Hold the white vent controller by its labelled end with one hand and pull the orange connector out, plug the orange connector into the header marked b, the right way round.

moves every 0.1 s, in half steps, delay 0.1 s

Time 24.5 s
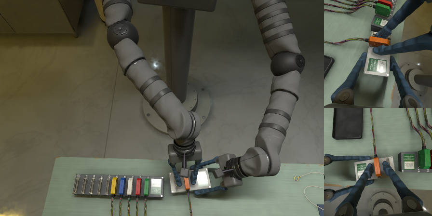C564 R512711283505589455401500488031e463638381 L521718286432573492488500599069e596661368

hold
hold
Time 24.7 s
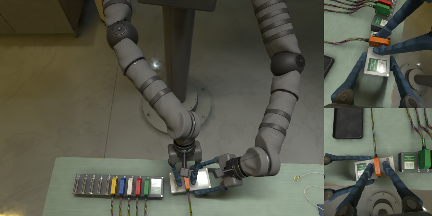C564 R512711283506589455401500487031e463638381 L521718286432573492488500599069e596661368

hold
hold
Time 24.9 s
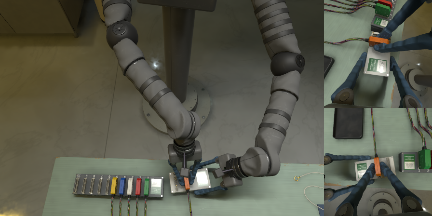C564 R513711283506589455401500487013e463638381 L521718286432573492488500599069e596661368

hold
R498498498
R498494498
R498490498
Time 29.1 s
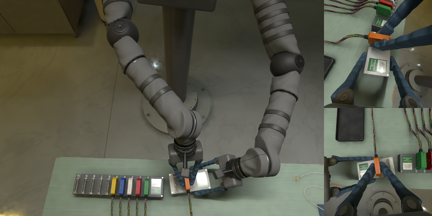C564 R513707282505589455401500487013e464636380 L521719285432573491487500599069e596661368

R469506494
R458506495500498498500
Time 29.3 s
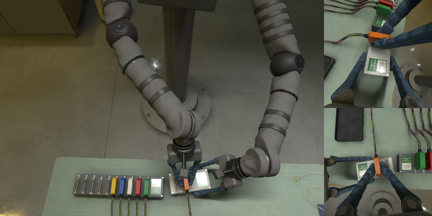C564 R511707282505589455401500488013e463636380 L521719285432573491487500599069e596661368

R456506494
R462506495
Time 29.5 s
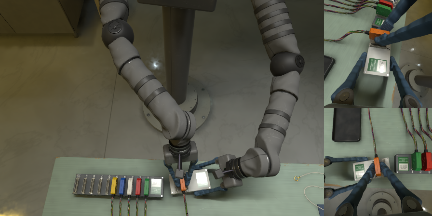C564 R508708282506589455401500487013e460636380 L521719285432573491487500599069e596661368

R472506494
R480504495
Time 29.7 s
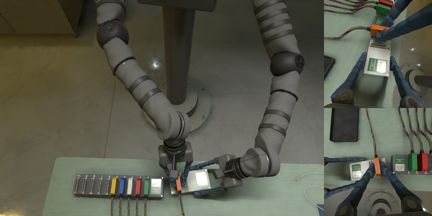C564 R505708281507589455401501487013e456636380 L521719285432573491487500599069e596661368

hold
hold
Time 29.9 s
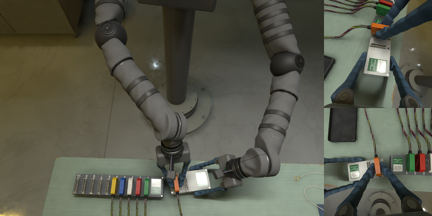C564 R503708281507589455401501487013e455636379 L521719285432573491487500599069e596661368

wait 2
R498506498
R498510500
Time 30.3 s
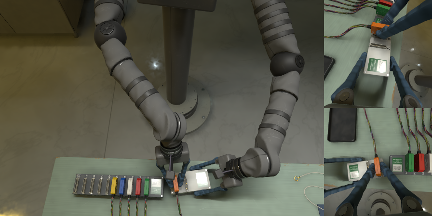C564 R503708281507589455401501487013e454636379 L521719285432573491487500599069e596661368

R500512500
R502508498
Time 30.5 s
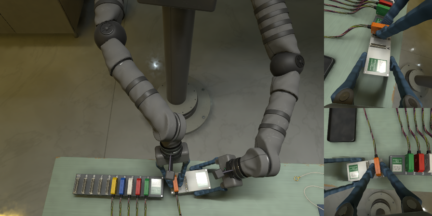C564 R503709281507589455401501487013e454636379 L521719285432573491487500599069e596661368

R506506499
R508506499
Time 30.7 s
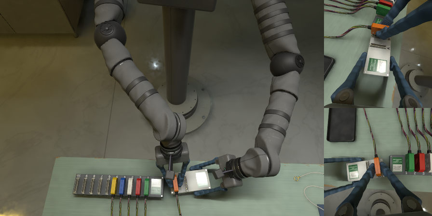C564 R503709281507589455401501487013e454637380 L521719285432573491487500599069e596661368

R510508499
hold
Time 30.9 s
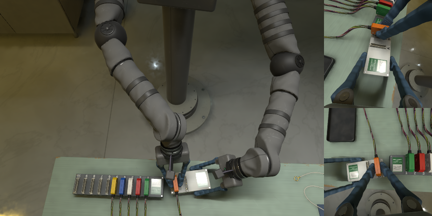C564 R503709281506589455401500487013e455637380 L521719285432573491487500599069e596661368

R504510499
R502512498
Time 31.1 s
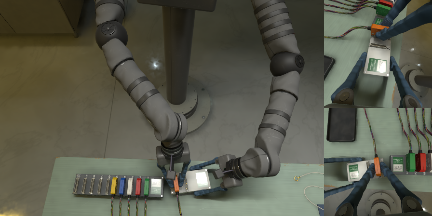C564 R504709281506589455401500487013e455637380 L521719285432573491487500599069e596661367

R500514498
R498516498
hold
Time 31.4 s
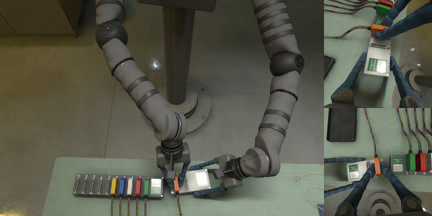C564 R504709281506589455401500487012e455637380 L521719285432573491487500599069e596661367

hold
R498522500 L501536506501500494500
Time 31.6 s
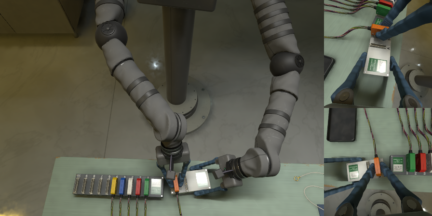C564 R503709281507589455401501487012e455637380 L521719285432573491487500599069e596661367

R498528500500500500500
R498534500
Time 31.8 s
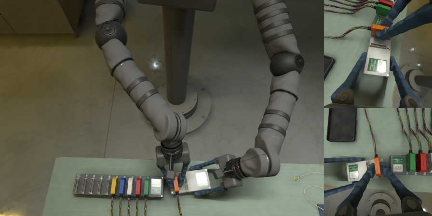C564 R503710281507589454401501487012e455637380 L521719285432573491487500599069e596661367

R498538502
R498544502
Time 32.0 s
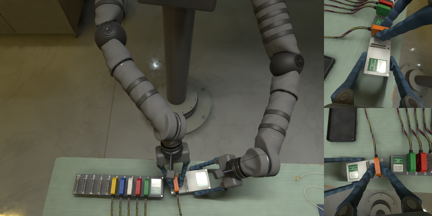C564 R503710281507588454401500487012e454637380 L521719285432573491487500599069e595661367

R498544502
R498544502
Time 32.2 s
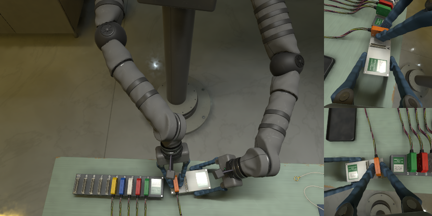C564 R503711281507588454401501486012e454638380 L521719285432573491487500599069e596661367

R498548502
hold
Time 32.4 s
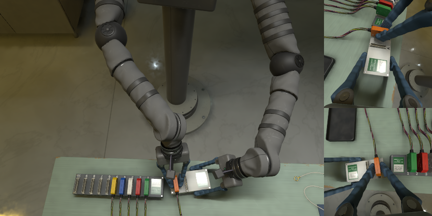C564 R503711281507588453401501486012e454638380 L521719285432573491487500599069e595661367

R498544504
R498532502
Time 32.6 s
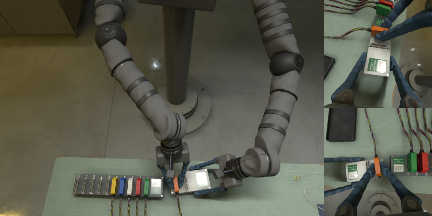C564 R503711281507588453401500486012e454638380 L521719285432573491487500599069e595661367

R498516500
R498504500
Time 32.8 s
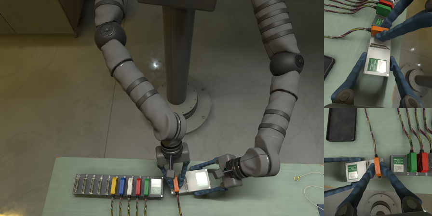C564 R503711281507588453401500486012e454638380 L521719285432573491487500599069e595661367

R498494500
hold
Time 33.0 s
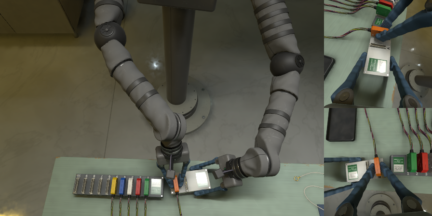C564 R503711281507588453401501486013e454638380 L521719285432573491487500599069e596661368

R498492500
L503536506
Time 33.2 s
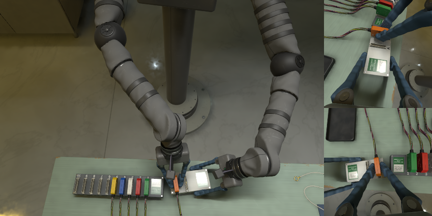C564 R503711281507588454401501486013e454638380 L521719285432573491487500599069e596661368

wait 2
R498496498 L503518506
R498500498502500500519 L503506506501500494520
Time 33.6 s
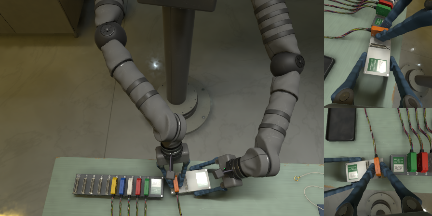C564 R503711281507589454401501487013e454638380 L521719285432573491487500599069e596661368

L501502506
hold
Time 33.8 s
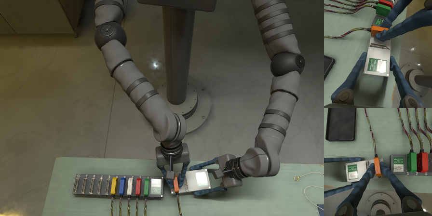C564 R503711281507589454401501486013e454637380 L521719285432573491487500599069e596661368

hold
hold
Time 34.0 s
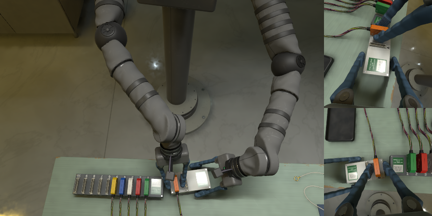C564 R503711281507589455401501487032e454637380 L521719286433574491487500599089e597661368

hold
L502498498
